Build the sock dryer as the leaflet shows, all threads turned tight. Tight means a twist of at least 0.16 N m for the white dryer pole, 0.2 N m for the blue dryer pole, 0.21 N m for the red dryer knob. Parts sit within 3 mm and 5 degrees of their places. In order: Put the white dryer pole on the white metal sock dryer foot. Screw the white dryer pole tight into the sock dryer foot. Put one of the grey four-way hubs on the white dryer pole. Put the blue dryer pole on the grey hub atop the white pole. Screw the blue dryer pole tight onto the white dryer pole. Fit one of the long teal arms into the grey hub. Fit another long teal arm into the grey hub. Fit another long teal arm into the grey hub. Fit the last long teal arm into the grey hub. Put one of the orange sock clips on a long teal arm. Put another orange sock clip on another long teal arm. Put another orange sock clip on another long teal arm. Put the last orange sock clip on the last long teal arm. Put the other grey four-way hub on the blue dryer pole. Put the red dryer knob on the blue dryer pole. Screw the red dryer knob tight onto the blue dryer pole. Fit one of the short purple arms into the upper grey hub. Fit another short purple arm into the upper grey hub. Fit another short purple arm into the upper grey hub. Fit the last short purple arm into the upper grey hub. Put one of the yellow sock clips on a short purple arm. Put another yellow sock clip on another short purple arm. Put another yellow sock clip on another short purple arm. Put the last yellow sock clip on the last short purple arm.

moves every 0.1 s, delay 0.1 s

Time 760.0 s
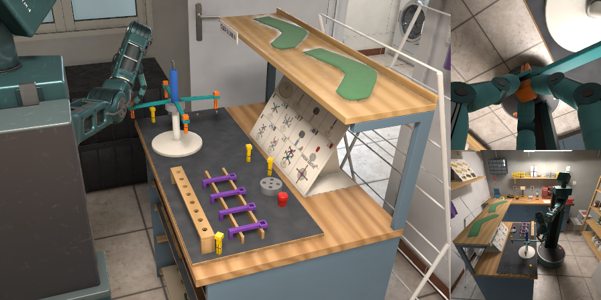C530 R423656595501600500577499437016t500484653i513507652m484509653e422629528

R501503500t500505498i497499499m506493497
R500502500t500502499i499500500m502498499
Rt500499500i501500500m499500500
Rt500499500i501501500m499501500
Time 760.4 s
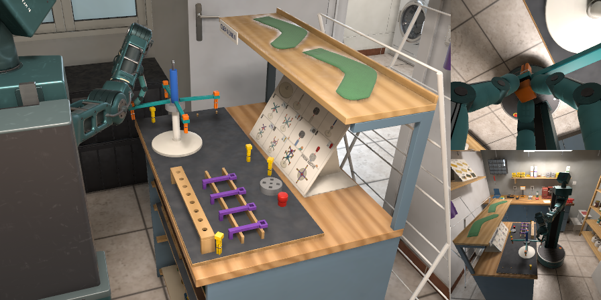C530 R423657595501600500577499437018t500483653i513507652m483510653e422630528

Rt500498500i502501500m499501500
Rt500498499i503502500m498501499
Rt500494499i507504500m496503499
Rt500495500i508505501
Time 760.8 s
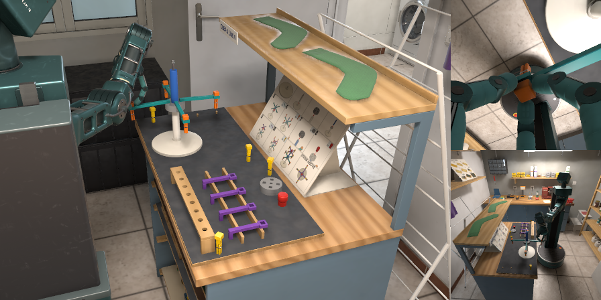C530 R423657595501600500577499437023t500480652i515509651m481511652e422630528

Ri508504501m498501500
Ri506503501
Ri505503501
hold
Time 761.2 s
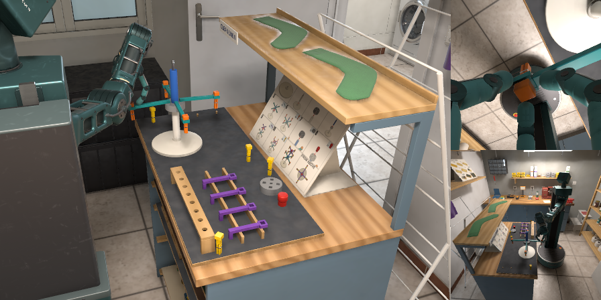C530 R423657595501600500577499437033t500476653i522513652m479512652e422630528

Ri502501501
hold
Ri501500502
R500498500t500499500i502501501
R500488500
R500476500t500497500i502501500m498501500
R502463501500501501500t500493500i504502500m494504500
